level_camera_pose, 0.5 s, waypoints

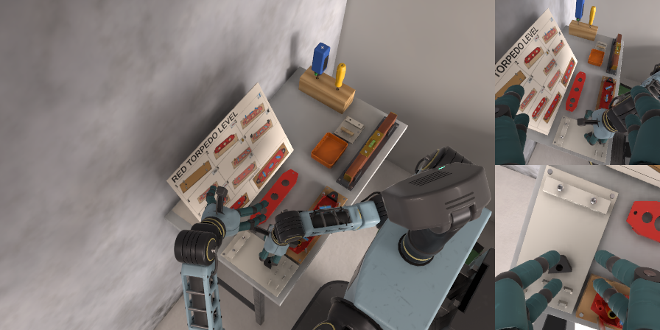R 25 1339 450, -21 97 7, 29 -1 96, 37, tips 19 -27 131, 19 27 131, -19 27 131, -19 -26 131. L -58 1024 455, 32 63 70, 93 -9 -35, 112, tips 19 66 131, 19 -66 131, -19 -66 131, -19 66 131. Base. Camera 2204, -3 88 48, 100 3 0
R506835363479597507529499596037t500500500i500500500m500500500r500500500 L486756364532563570593491465112t500500500i500500500m500500500r500500500 B500500500

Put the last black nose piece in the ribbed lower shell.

R501837357483599503523500597038
